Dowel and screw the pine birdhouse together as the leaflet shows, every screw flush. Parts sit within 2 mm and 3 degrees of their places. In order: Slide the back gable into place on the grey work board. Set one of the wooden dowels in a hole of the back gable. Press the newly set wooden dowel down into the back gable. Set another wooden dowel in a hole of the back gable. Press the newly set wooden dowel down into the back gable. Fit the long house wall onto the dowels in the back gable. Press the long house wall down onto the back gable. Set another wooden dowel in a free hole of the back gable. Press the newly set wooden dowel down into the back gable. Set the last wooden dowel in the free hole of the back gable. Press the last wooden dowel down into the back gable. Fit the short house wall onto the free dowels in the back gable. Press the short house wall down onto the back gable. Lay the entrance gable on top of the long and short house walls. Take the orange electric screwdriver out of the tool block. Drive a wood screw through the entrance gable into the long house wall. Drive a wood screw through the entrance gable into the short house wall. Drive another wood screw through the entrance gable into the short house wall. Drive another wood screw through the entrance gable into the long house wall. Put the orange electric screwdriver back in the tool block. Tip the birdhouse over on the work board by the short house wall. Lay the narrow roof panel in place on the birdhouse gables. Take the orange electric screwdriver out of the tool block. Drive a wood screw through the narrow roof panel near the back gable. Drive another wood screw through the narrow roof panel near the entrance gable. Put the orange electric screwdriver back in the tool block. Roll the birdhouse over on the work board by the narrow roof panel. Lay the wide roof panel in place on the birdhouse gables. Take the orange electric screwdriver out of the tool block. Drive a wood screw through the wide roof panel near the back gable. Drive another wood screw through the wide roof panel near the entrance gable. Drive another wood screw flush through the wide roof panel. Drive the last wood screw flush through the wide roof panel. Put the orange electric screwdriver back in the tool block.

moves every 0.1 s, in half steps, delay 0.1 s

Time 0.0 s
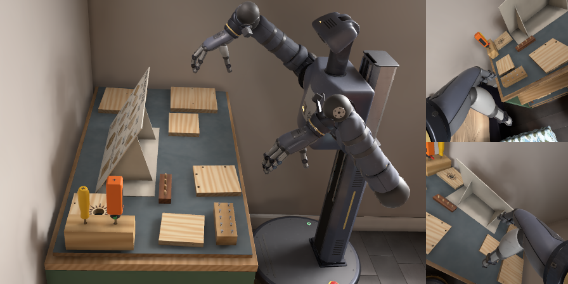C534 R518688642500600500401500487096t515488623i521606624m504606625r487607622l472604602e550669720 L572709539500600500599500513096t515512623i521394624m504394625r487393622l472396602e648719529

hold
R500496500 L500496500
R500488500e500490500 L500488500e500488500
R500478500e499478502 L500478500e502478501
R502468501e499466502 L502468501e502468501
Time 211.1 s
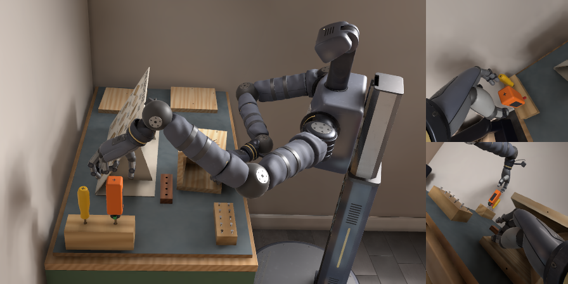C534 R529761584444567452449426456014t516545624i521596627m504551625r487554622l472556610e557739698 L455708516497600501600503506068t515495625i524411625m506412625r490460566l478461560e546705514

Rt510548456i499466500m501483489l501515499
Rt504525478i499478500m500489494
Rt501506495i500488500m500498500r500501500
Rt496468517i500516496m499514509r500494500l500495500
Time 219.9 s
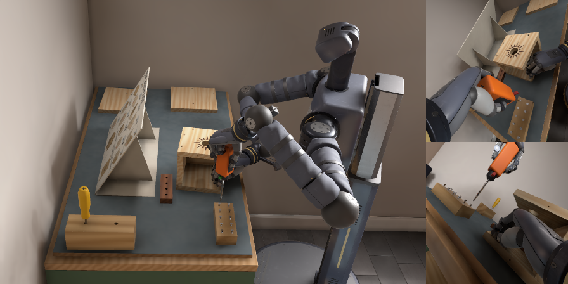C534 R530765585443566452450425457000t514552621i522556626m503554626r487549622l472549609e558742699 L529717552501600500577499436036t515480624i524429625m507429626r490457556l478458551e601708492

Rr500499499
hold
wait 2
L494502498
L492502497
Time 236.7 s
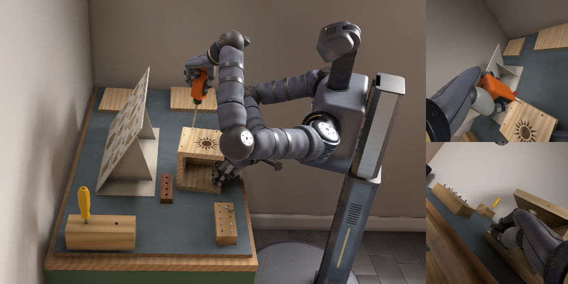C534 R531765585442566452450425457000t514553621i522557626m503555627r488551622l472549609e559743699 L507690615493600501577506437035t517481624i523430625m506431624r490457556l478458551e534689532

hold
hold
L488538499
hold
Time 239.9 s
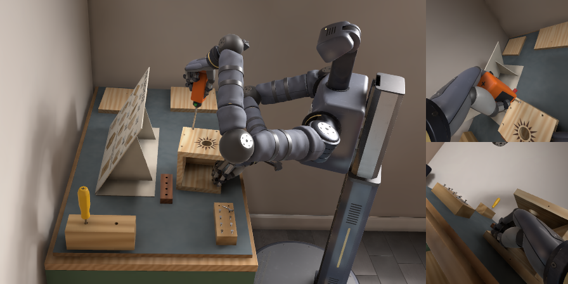C534 R531765585442566452450425457000t514553621i522557626m503555627r488551622l472549609e559743699 L507693615492600501577507437034t526480624i522428625m505434624r490457556l478458551e534691531

L490540497
hold
hold
hold
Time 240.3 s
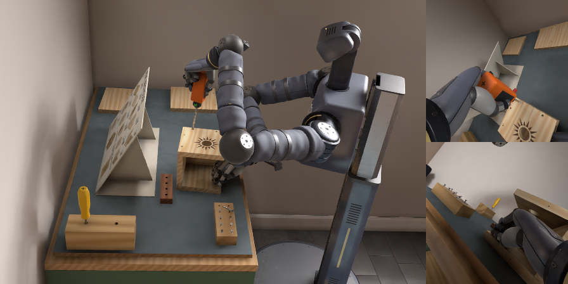C534 R531765585442566452450425457000t514553621i522557626m503555627r488551622l472549609e559743699 L507693615492600501578507437034t527480624i522428625m505434624r490457556l478458551e534691531

hold
L492538497
L492538497
L491538499
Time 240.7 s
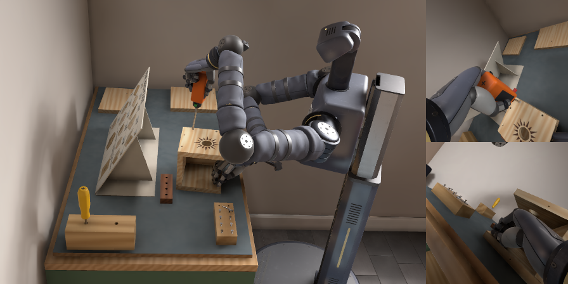C534 R531765585442566452450425457000t514553621i522557626m503555627r488551622l472549609e559743699 L507694615492600501578507437033t527480624i522428625m505434624r490457556l478458551e534691531

L490538497
L490540497
hold
hold
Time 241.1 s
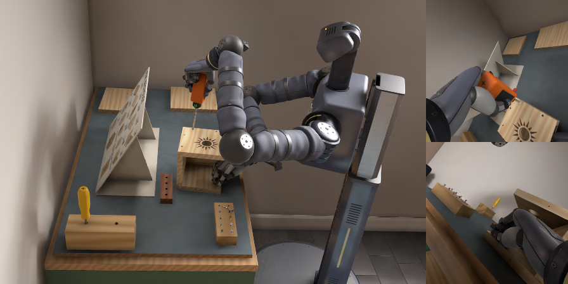C534 R531765585442566452450425457000t514553621i522557626m503555627r488551622l472549609e559743699 L507694615492600501578507437033t528480623i522428625m505434624r490457556l478458551e534691531

hold
hold
L494540498
hold
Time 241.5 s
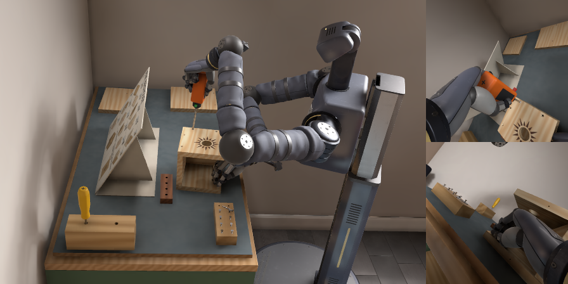C534 R531765585442566452450425457000t514553621i522557626m503555627r488551622l472549609e559743699 L506694615492600501578507438033t530479623i521427625m505435624r490457556l478458551e534691531

L491540499
hold
hold
hold
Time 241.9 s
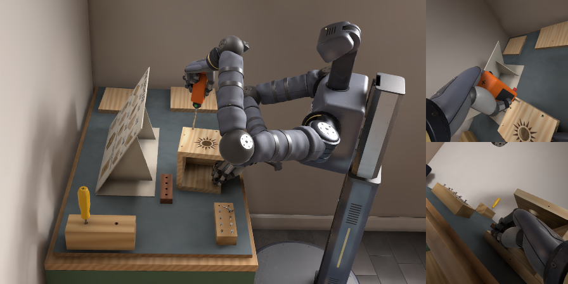C534 R531765585442566452450425457000t514553621i522557626m503555627r488551622l472549609e559743699 L507694615492600501578507438033t530479623i521427625m505435624r490457556l478458551e534691531

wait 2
L492522497
L494502498
L496482499
L498462499
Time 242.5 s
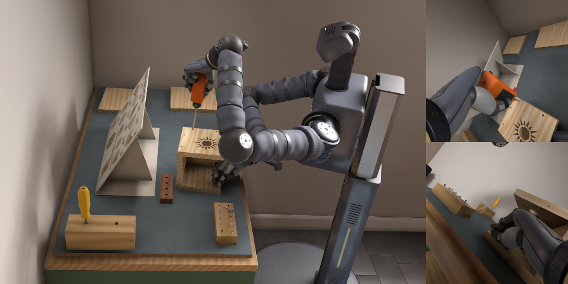C534 R530765585443566451450425457000t514553621i522557626m503555627r488550622l472549609e559743699 L506694615493600500578505437033t528479624i522427625m505434624r490457556l478458551e533691531

L500446497t499466488i499518495m500515493
L500448497t502465489m500517493
L497470498t504465488
hold
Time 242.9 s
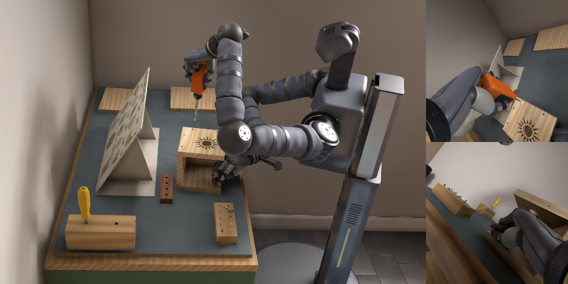C534 R530765585443566451450425457000t514553621i522557626m503555627r488550622l472549609e559743699 L507683615494600500577504436035t522480624i523428625m506431625r490457556l478458551e533685536

L497500498
Lt502465488i498518495m500515493
L499500494
L504500474
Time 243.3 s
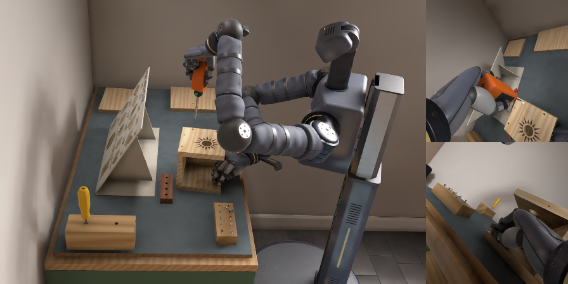C534 R530765585443566451450425457000t514553621i522557626m503555627r488550622l472549609e559743699 L506683615494600499577504436035t525480624i523428625m506432625r490457556l478458551e533685536

L510500448
L520500421501500498500
L526500403501500496500e544524428
L529500392t500466488m499514494e555524424
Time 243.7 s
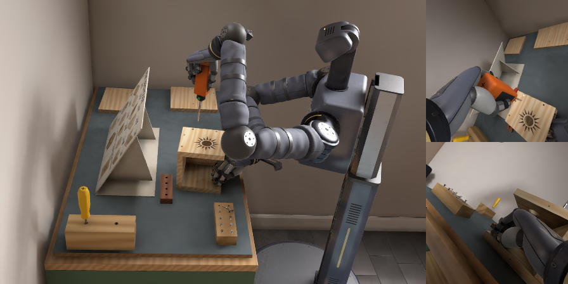C534 R530765585443566451450425457000t514552621i522557626m503555627r488550622l472549609e559743699 L510683602495600500577504436034t528480624i523428625m506433624r490457556l478458551e539689524

L529500388500500497500
L530500386501500496500
L530502386
L529506388500500497500
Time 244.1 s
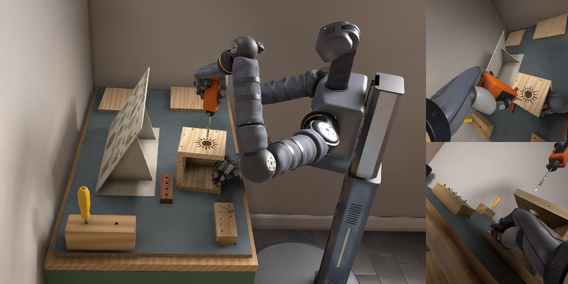C534 R530765585443566451450425457000t514553621i522557626m503555627r488550622l472549609e559743699 L517683580497600500577503436033t530479624i522428625m506434624r490457556l478458551e550694512

L528514389500500497500
L526534396501500496500
L525556407
L519580430500500497500
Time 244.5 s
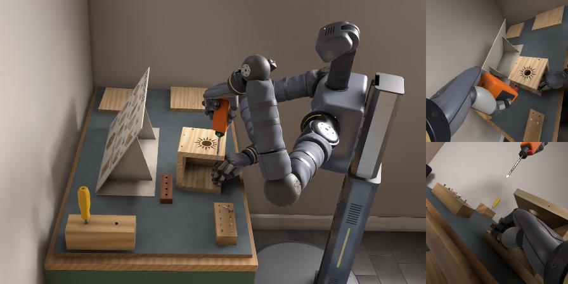C534 R530765585443566451450425457000t514553621i522557626m503555627r488550622l472549609e559743699 L525688554499600501577502436033t530479624i522428625m506434624r490457556l478458551e572706497

L510598453e612542468
R497518498e503508500 L505598469e600538481
Re501502498 L502588480e581530490
L500570490e560518496
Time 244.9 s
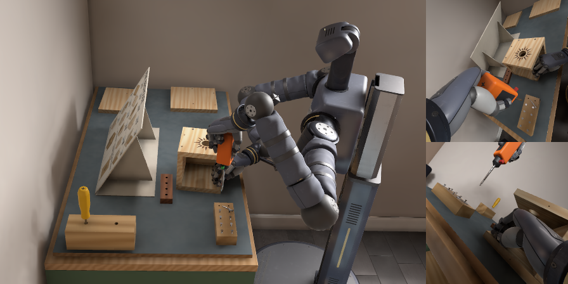C534 R530765585443566452450425457000t514553621i522557626m503555627r488550622l472549609e559743699 L527706545500600500577500436033t530479624i522428625m506434624r490457556l478458551e591712493

L498550496e538512498
L497524498
L497508500t499467489i499519495
hold
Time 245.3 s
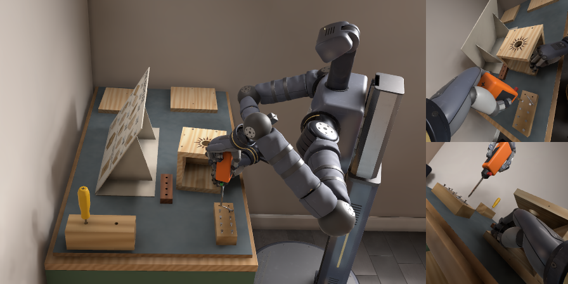C534 R530765585443566451450425457000t514552621i522557626m503555627r488550622l472549609e558743699 L528718543500600500577501436033t530479624i522428625m506434624r490457556l478458551e600715492

hold
L497500498
L496502495
L495508494
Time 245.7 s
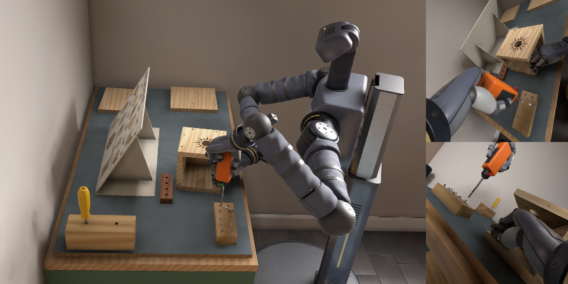C534 R530765585443566451450425457000t514552621i522557626m503555627r488550622l472549609e558743699 L528718543499600500577501436033t532479623i522428625m506434624r490457556l478458551e600715492

L495512494
L497512498
L498508499
L498508499
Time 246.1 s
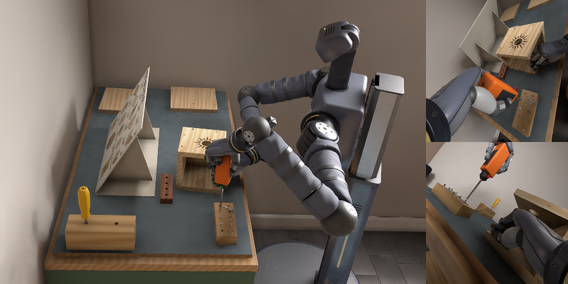C534 R530765585443566451450425457000t514552621i522557626m503555627r488550622l472549609e558743699 L527720543500600500577501436033t532479623i522428625m506434624r490457556l478458551e602715492

L497510498
L497510498
L497510498
hold
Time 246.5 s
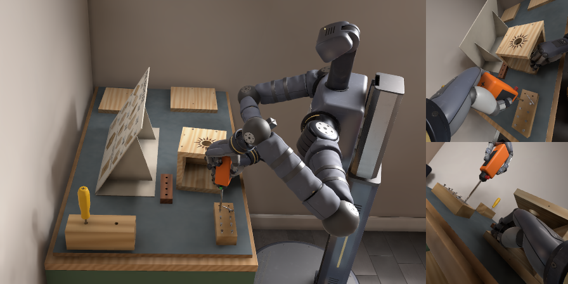C534 R530765585443566451450425457000t514552621i522557626m503555627r488550622l472549609e558743699 L527721543499600501577501436032t532479623i522428625m506435624r490457556l478458551e602716492

L498506499t496467489
hold
L497508498
hold
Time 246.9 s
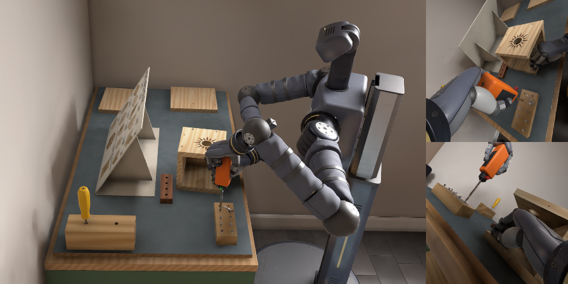C534 R530765585443566451450425457000t514552621i522557626m503555627r488550622l472549609e558743699 L527722543499600501577501436032t532479623i522428625m506435624r490457556l478458551e603716492

hold
hold
hold
hold
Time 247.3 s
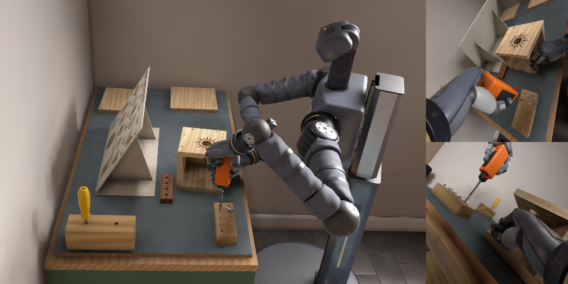C534 R530765585443566451450425457000t514552621i522557626m503555627r488550622l472549609e558743699 L527722543499600501577501436032t532479623i522428625m506435624r490457556l478458551e603716492

L498492499
L498474499t495467489
L496458499
L496450499
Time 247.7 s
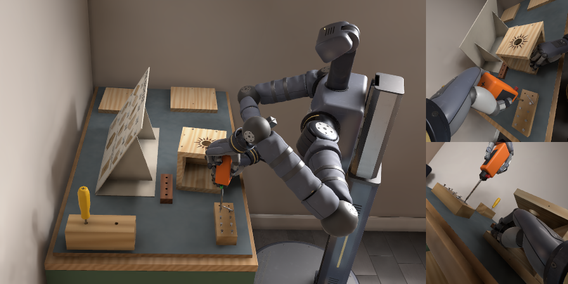C534 R530765585443566451450425457000t514552621i522557626m503555627r488550622l472549609e558743699 L527719543500600500577500436032t532479623i522428625m506434624r490457556l478458551e601715492

L497454498
L497464498
L497480500
hold
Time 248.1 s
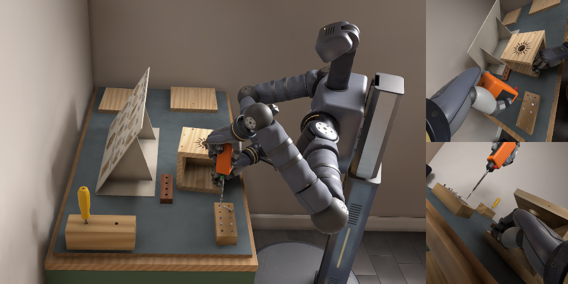C534 R530765585443566451450425457000t514552621i522557626m503555627r488550622l472549609e558743699 L527710542500600500577501436033t531479623i522428625m506434624r490457556l478458551e594713493

hold
L497500498
L497496498
L494476501
L494452505
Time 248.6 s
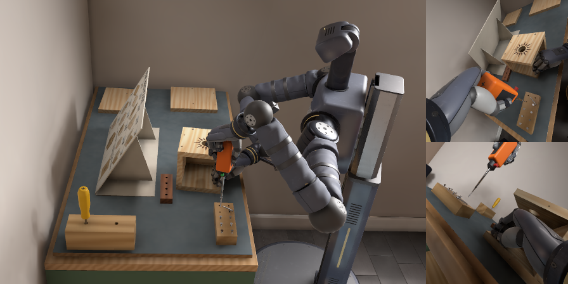C534 R530765585443566451450425457000t514552621i522557626m503555627r488550622l472549609e558743699 L527708543500600500577501436033t531479623i522428625m506434624r490457556l478458551e593713493

L490426510
L486408512
L479400522
L470404535
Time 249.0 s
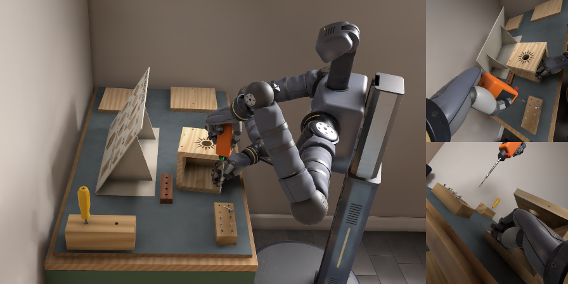C534 R530765585443566451450425457000t514552621i522557626m503555627r488550622l472549609e558743699 L526693545499600500577501436033t531479623i522428625m506434624r490457556l478458551e578708495

L455424556e401444555
L443448575e425444552
L437472583499500502500e440454548
L432492587499500502500e445466549
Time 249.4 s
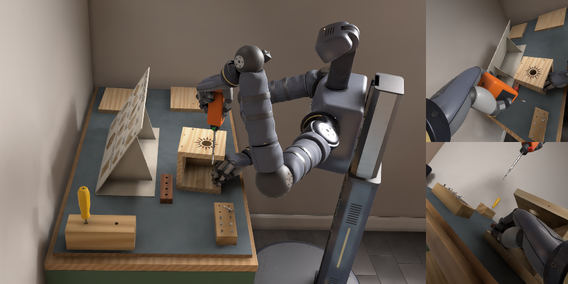C534 R530765585443566451450425457000t514552621i522557626m503555627r488550622l472549609e558742699 L515675559500600500577500436033t531479623i522428625m506434624r490457556l478458551e553694509

L429500587499498502500t494467489e449474550
L431502588
L437504580499500502500
L446512567
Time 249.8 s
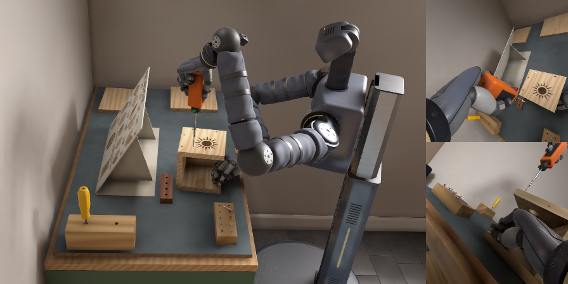C534 R530765585443566451450425457000t514552621i522557626m503555627r488550622l472549609e558743699 L502675576499600499577500436033t530479624i522428625m506434624r490457556l478458551e544689518

L467526538
L487536511
L495526496
L498508496502500501500
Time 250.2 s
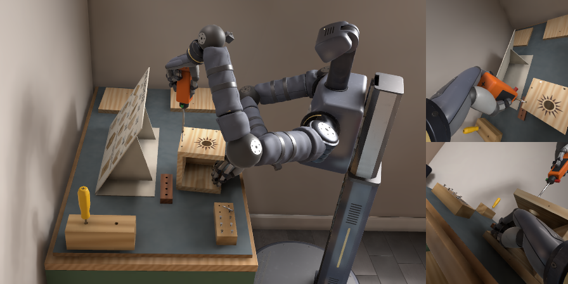C534 R530765585443566451450425457000t514552621i522557626m503555627r488550622l472549609e558743699 L495680587499600498577500436033t530479624i522428625m506434624r490457556l478458551e539690524

L498500499
hold
hold
L498500499
L499500502
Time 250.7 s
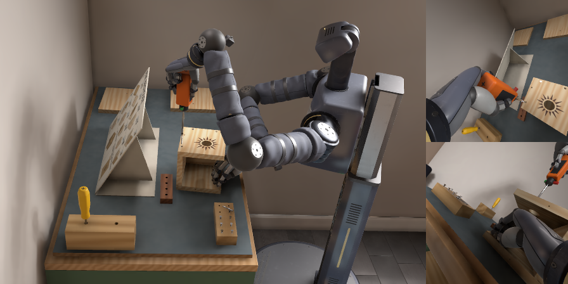C534 R530765585443566451450425457000t514552621i522557626m503555627r488550622l472549609e558743699 L495681586498600499577501436033t530479624i522428625m506434624r490457556l478458551e540691523

L499504502
L498508499t497467489
L497510498
L497510498
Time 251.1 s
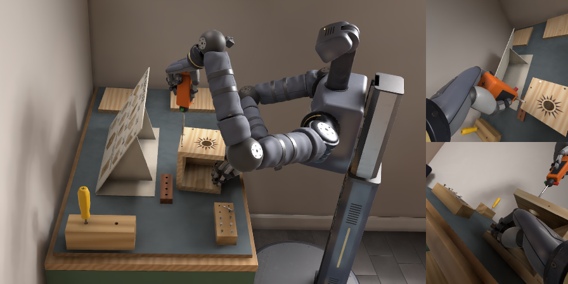C534 R530765585443566451450425457000t514552621i522557626m503555627r488550622l472549609e558743699 L495683587498600499577501436033t530479624i522428625m506434624r490457556l478458551e540692522

L497514498
L497518498
L497518498
L498516496
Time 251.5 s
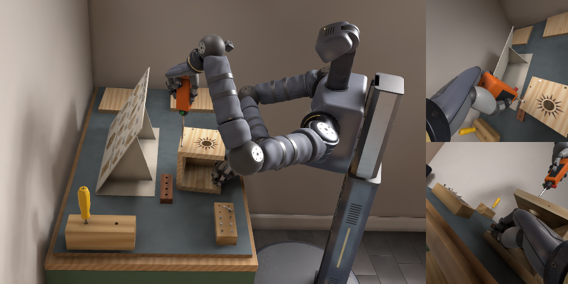C534 R530765585443566451450425457000t514552621i522557626m503555627r488550622l472549609e558743699 L495686587498600499577501436033t530479624i522428625m506434624r490457556l478458551e541693521

L498510496
hold
hold
hold
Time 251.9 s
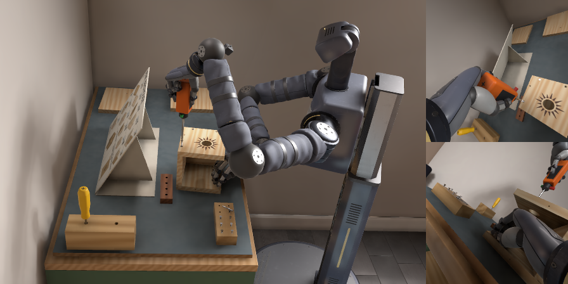C534 R530765585443566451450425457000t514552621i522557626m503555627r488550622l472549609e558743699 L495688586498600499577501436033t530479624i522428625m506434624r490457556l478458551e541695520

L498502499
L498506499
L497512498
L497514498
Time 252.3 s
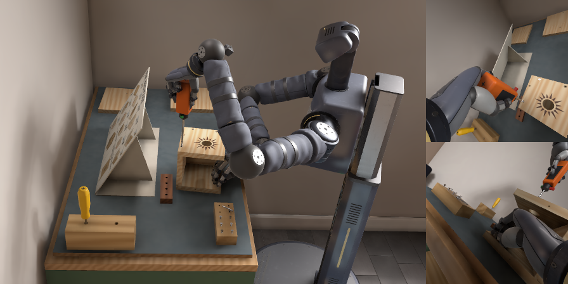C534 R530765585443566451450425457000t514552621i522557626m503555627r488550622l472549609e558743699 L495689587498600499577501436033t530479624i522428625m506434624r490457556l478458551e541695520

L497516498
L496522499
L494526498
L494530498
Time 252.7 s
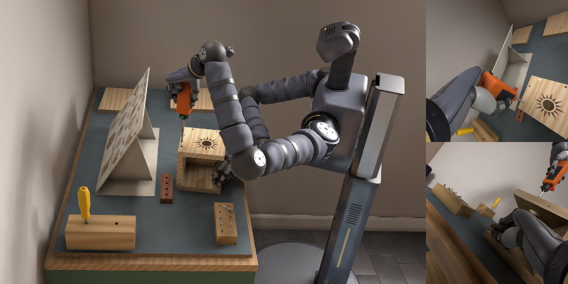C534 R530765585443566451450425457000t514553621i522557626m503555627r488550622l472549609e558743699 L496689587497600500577502436032t531479623i522428625m505435624r490457556l478458551e542696519

L494532498t489467490m500511496
L492534497
R495520496 L491536499
hold
